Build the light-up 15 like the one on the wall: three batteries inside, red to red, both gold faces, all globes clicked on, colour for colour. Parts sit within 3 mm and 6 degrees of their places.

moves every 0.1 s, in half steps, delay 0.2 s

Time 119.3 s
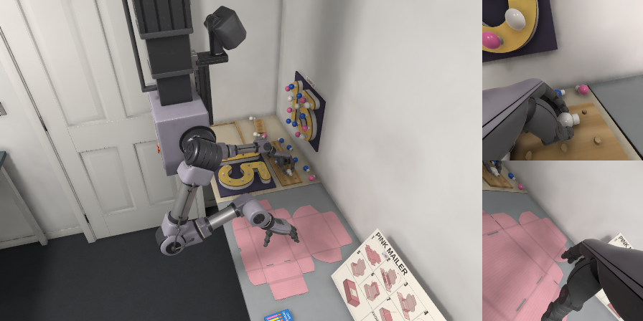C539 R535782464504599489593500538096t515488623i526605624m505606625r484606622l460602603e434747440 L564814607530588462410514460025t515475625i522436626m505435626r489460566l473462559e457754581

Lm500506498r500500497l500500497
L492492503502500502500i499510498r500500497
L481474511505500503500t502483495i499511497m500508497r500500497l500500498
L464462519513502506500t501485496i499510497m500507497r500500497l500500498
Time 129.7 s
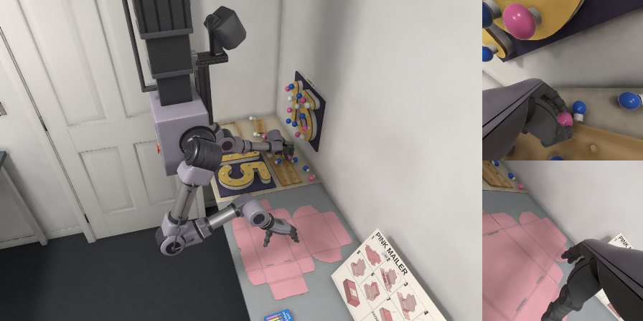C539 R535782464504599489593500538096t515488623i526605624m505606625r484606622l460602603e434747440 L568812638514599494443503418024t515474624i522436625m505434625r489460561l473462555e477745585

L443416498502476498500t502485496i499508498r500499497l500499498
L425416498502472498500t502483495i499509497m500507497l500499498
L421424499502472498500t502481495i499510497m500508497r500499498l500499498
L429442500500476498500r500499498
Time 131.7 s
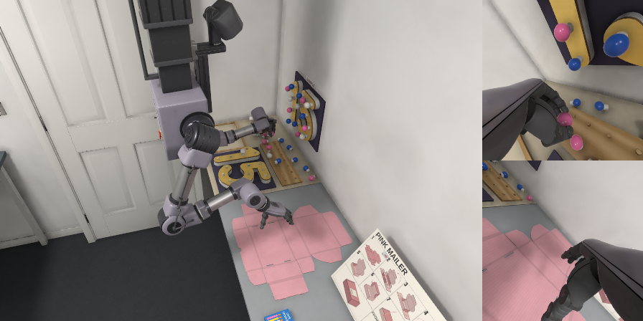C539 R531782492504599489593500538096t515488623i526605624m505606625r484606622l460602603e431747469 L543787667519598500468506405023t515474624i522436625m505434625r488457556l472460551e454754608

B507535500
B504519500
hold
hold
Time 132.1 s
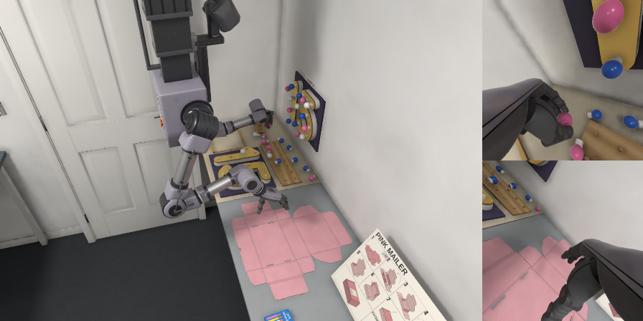C539 R530782509504599489593500538096t515488623i526605624m505606625r484606622l460602603e429747483 L541787683519598500468506405023t515474624i522436625m505434625r488457556l472460551e452754622

hold
hold
hold
hold
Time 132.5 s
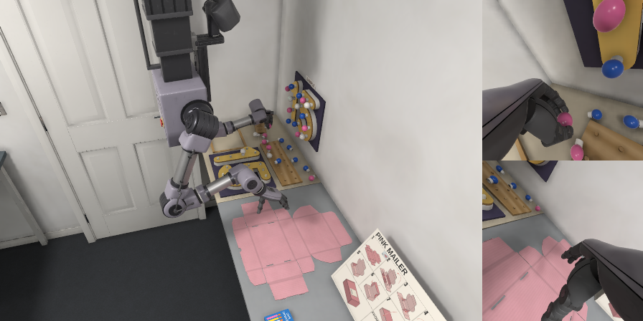C539 R530782508504599489593500538096t515488623i526605624m505606625r484606622l460602603e429747484 L541787683519598499468506405023t515474624i522436625m505434625r488457556l472460551e452754623

hold
L478510499498492500500
L452522501498484500500
L423534499496472499500
L409540499496464499500
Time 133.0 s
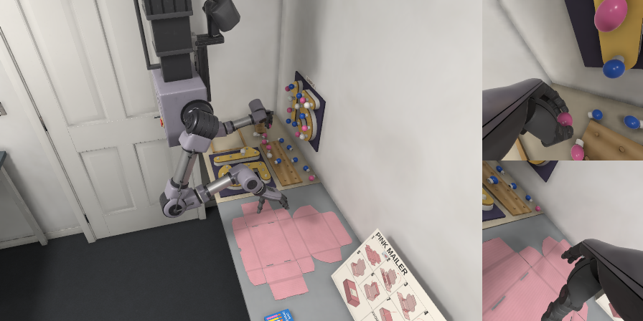C539 R530782508504599489593500538096t515488623i526605624m505606625r484606622l460602603e429747484 L540787683519598499470505405023t515474624i522436625m505434625r488457556l472460551e451754623

L405544497498462498500
L405546497500462498500t502486496i499508498
L403548498502460498500t502485496m500506498
L401552498504460497500
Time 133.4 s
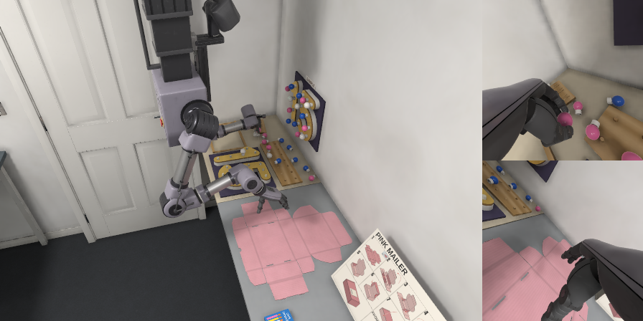C539 R530782508504599489593500538096t515488623i526605624m505606625r484606622l460602603e429747484 L521796683520598502495503400023t515474624i522436625m505434625r488457556l472460551e435757620

L404554495505464495500
L406558495507468495500t502484495i499509497m500507497
L427552496506476497500
L449544497504482497500
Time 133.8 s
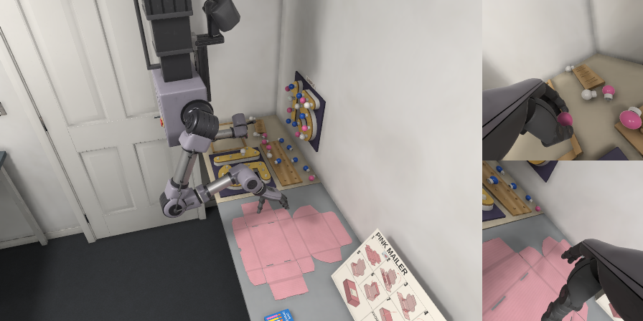C539 R530782508504599489593500538096t515488623i526605624m505606625r484606622l460602603e429747484 L503806683521597509520505402023t515473624i522436626m505434625r488457556l472460551e424758617

L473532498504490497500t502484496
L486524498502496500500
L492518499
L498510500
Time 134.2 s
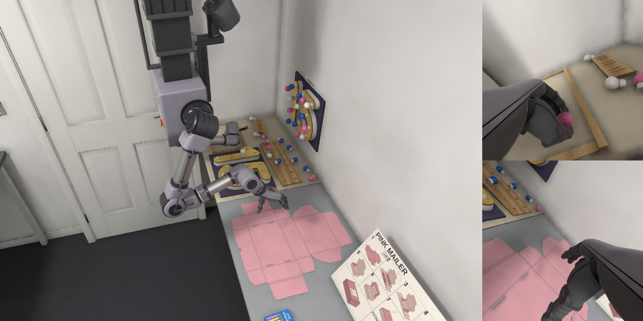C539 R530782508504599489593500538096t515488623i526605624m505606625r484606622l460602603e429747484 L491815683522596516533508406023t515474624i522436625m505434625r488457556l472460551e417757615

hold
Lt502483495
L500502500t502481494i499510497m500507498
hold
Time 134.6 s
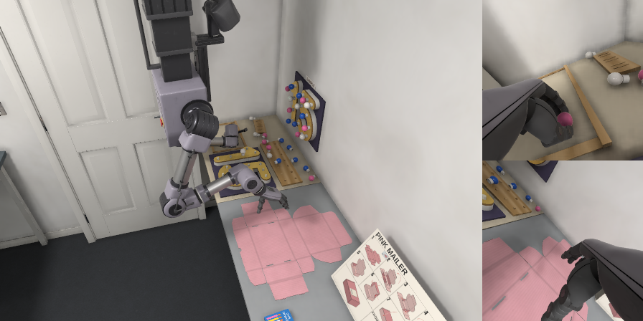C539 R530782508504599489593500538096t515488623i526605624m505606625r484606622l460602603e429747484 L490817683522596516533508406023t515474624i522436625m505434624r488457556l472460551e417757615

Lt501486496i499507498m500506498
Lt500495499i500503499m500502499
Lt500501500i500499500m500500499
Lm500499500
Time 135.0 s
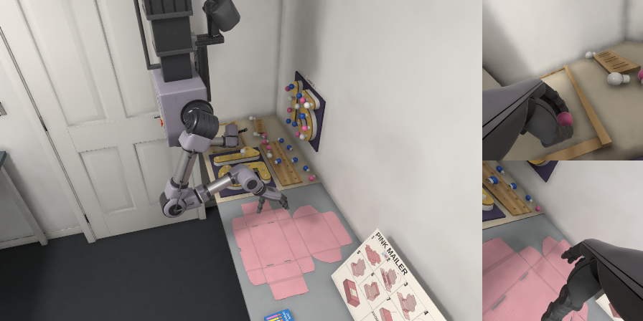C539 R530782508504599489593500538096t515488623i526605624m505606625r484606622l460602603e429747484 L490817683522596516533508406023t515473624i522436625m505434625r488457556l472460551e417757615

Lt500501500i500499500
Li500499500m500499500
Lt500503500i500497500m500497500
Lt500507500i501492500m500493500r500501503l500501502
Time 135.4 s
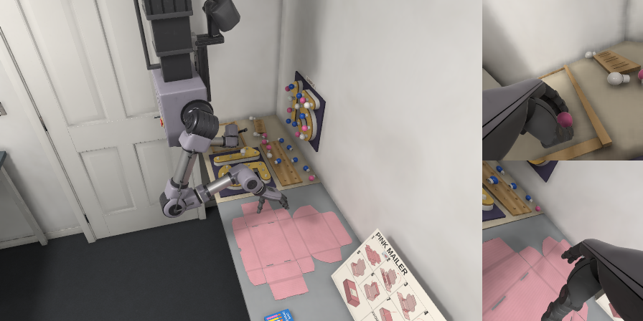C539 R530782508504599489593500538096t515488623i526605624m505606625r484606622l460602603e429747484 L490817683522596516533508406027t515476624i522434625m505433625r488457556l472460551e417757615

Li501491500m500493500r500502506l500501504
Lt500504500r500503507l500501504
Lt500501500r500501506l500501505
Lr500500504l500501504
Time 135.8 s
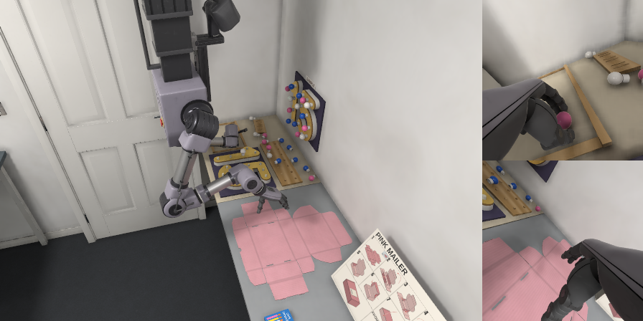C539 R530782508504599489593500538096t515488623i526605624m505606625r484606622l460602603e429747484 L490817683522596516533508406040t515482624i523426625m505426625r488459560l473461554e417757615

L500498500t500499500i500501500r500500503l500501504
L500486500498502502500t500494500i500502500m500501500
L500474500497508505500t500499500i500501500m500500501
L501476504491520509500t501495500i500503500m500502500
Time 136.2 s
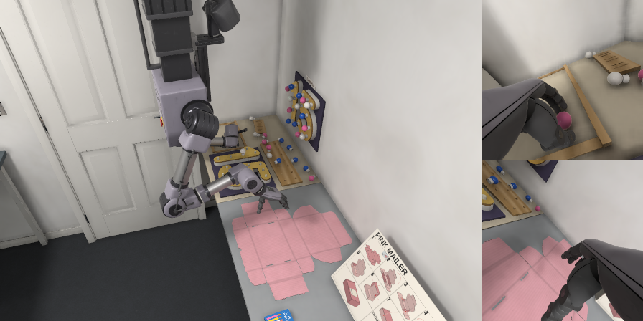C539 R530782508504599489593500538096t515488623i526605624m505606625r484606622l460602603e429747484 L490817683522596516533508406041t515482624i523425625m505425625r489460566l473462559e416757615

L501484506488530514500t500502500i500499500m500500501
L503488506486534514500i500499500
L503490506484534514500
L503492506484536514500
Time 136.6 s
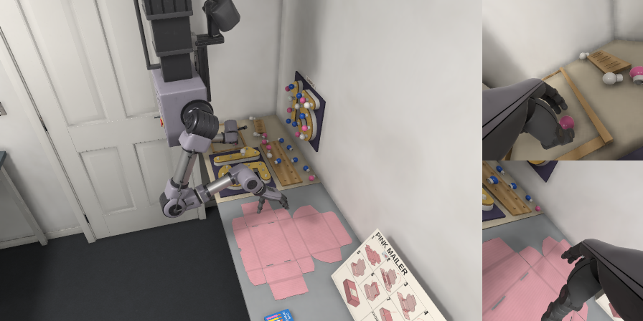C539 R530782508504599489593500538096t515488623i526605624m505606625r484606622l460602603e429747484 L490813683517598508521505402036t515478624i523427625m505426625r489460566l473462560e414756618

L503492506484536512500
L503492506484536512500
L505492505483536510500
L505492505483536508500
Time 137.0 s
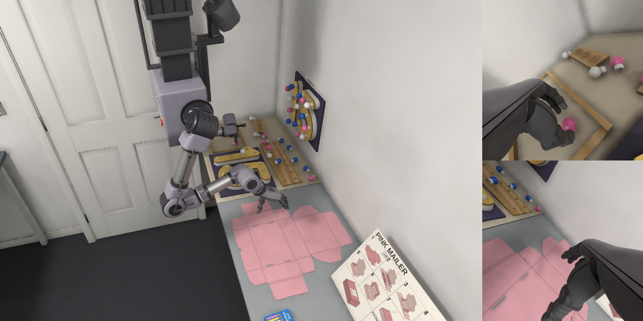C539 R530782508504599489593500538096t515488623i526605624m505606625r484606622l460602603e429747484 L491811683506599492493493401040t515481624i523425625m505425626r489460566l473462560e412755627

L505494505483536508500
L505494505483536508500
L505494505483536506500
L505494505483536506500
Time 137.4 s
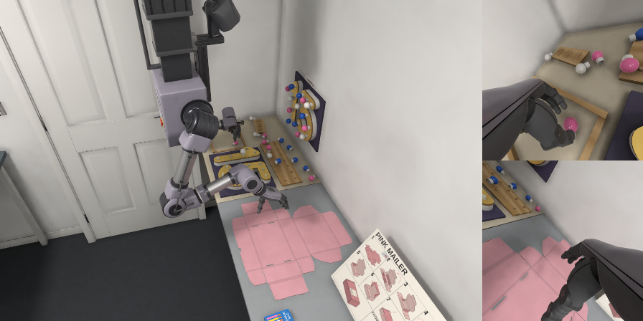C539 R530782508504599489593500538096t515488623i526605624m505606625r484606622l460602603e429747484 L491810684496598480468480407040t515481624i523425625m505425626r489460566l473462560e411753636

L503494506482536504500
L505494507482538503500
L505496507482536503500
L505496505482536503500
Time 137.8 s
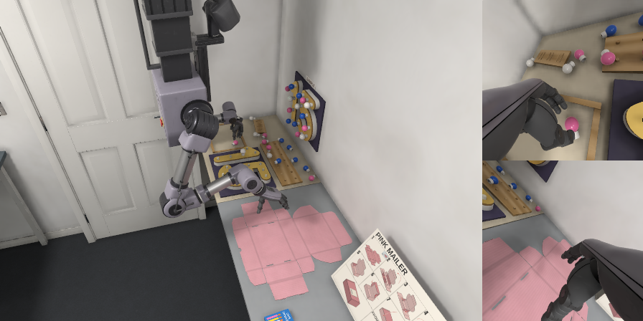C539 R530782508504599489593500538096t515488623i526605624m505606625r484606622l460602603e429747484 L492809685485595471447468422040t515481624i523425625m505425626r489460566l473462560e411749647

L505494503484536500500
L505496505484536498500
L505496505484538498500
L505496505481538497500
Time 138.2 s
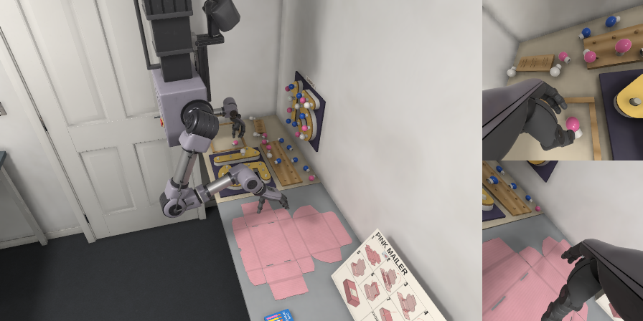C539 R530782508504599489593500538096t515488623i526605624m505606625r484606622l460602603e429747484 L492808685477591466431460440040t515481624i523425625m505425626r489460566l473462560e412746653

L505496505483538496500
L505496505483536494500
L507496505483536494500
L505496505483536492500
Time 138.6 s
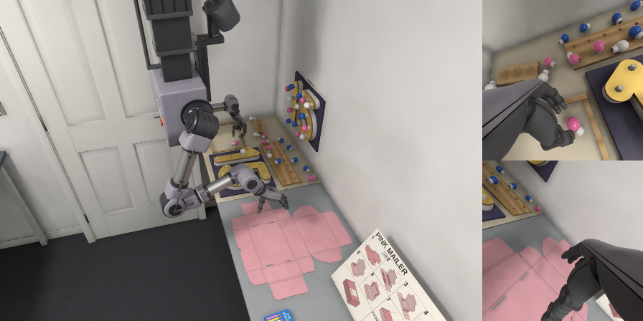C539 R530782508504599489593500538096t515488623i526605624m505606625r484606622l460602603e429747484 L493807686468587462417455466040t515481624i523425625m505425626r489460566l473462560e415743660

L505496505483536492500
L503498506484536490500
L505498503484536488500
L505498503484536488500
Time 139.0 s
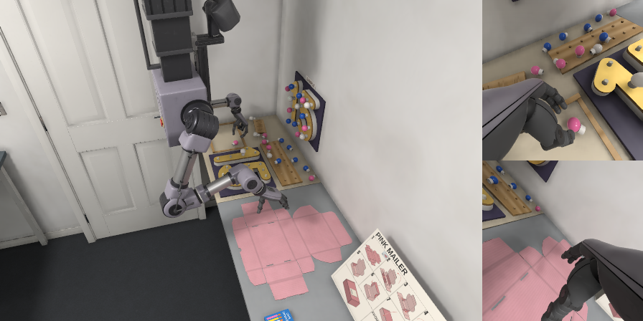C539 R530782508504599489593500538096t515488623i526605624m505606625r484606622l460602603e429747484 L494806687462584461410457497040t515481624i523425625m505425626r489460566l473462560e423741665

L505498505486536488500
L505498505486536486500
L505500505486536484500
L505500505486534484500
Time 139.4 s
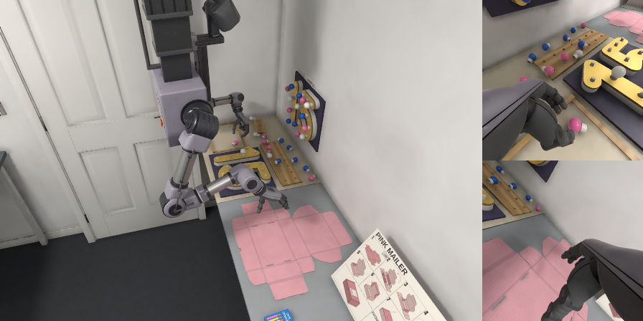C539 R530782508504599489593500538096t515488623i526605624m505606625r484606622l460602603e429747484 L494806688459583462409467525040t515481624i523425625m505425626r489460566l473462560e431739667

L505502503488534484500
L503504504489534481500
L500508502489534479500
L500508500489534479500
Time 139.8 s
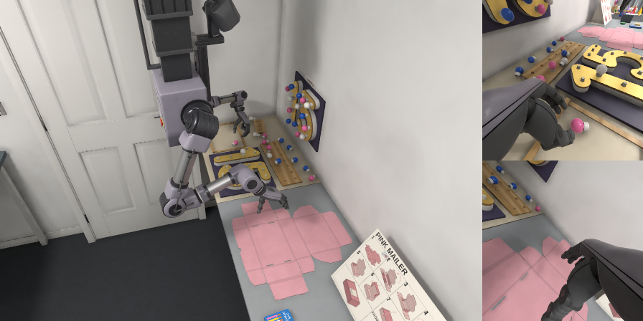C539 R530782508504599489593500538096t515488623i526605624m505606625r484606622l460602603e429747484 L495806689460584464415481550040t515481624i523425625m505425626r489460566l473462560e441737668

L500508498489532479500
L497512496492524485500
L495516497497514490500
L495512497
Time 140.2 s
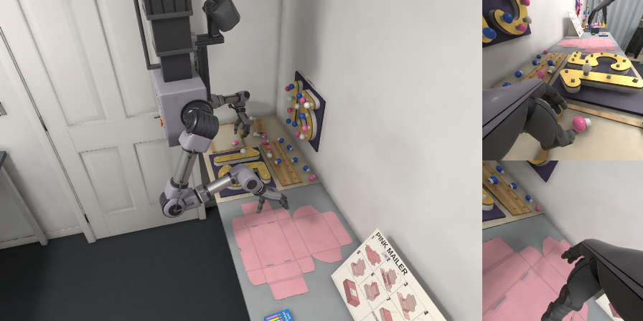C539 R530782508504599489593500538096t515488623i526605624m505606625r484606622l460602603e429747484 L495808689465587465427498569040t515481624i523425625m505425626r489460566l473462560e450735669

L498506498
hold
hold
hold
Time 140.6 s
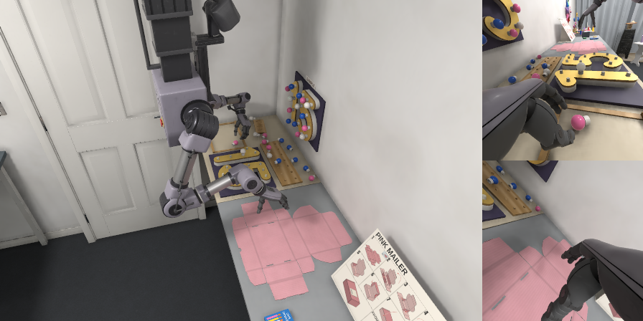C539 R530782508504599489593500538096t515488623i526605624m505606625r484606622l460602603e429747484 L495810688466588466430500571040t515481624i523425625m505425626r489460566l473462560e451735668

hold
L491506495498500502500
L484516488498502502500
L479528479
L481532476t500499500i500502500m500503499
L485528482t500496500i500505500m500506499
